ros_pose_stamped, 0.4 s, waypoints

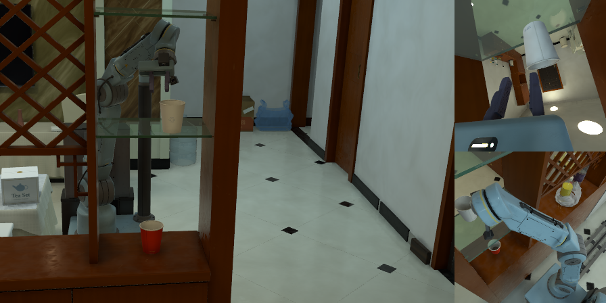R 460 215 1502, 71 -5 -71, 15 99 8, 32. Base. Camera 2190 67 1839, -94 19 -29, 18 98 5
pose: {position: {x: 0.4599, y: 0.2151, z: 1.5016}, orientation: {x: 0.084, y: 0.920, z: 0.007, w: 0.383}}
gripper: {position: 0.0320}
base: {forward: 0.0000, left: 0.0000, turn_left: 0.000}

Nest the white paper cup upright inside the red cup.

pose: {position: {x: 0.4885, y: 0.2110, z: 1.5021}, orientation: {x: 0.085, y: 0.919, z: 0.007, w: 0.385}}
base: {forward: 0.0001, left: -0.0005, turn_left: 0.000}
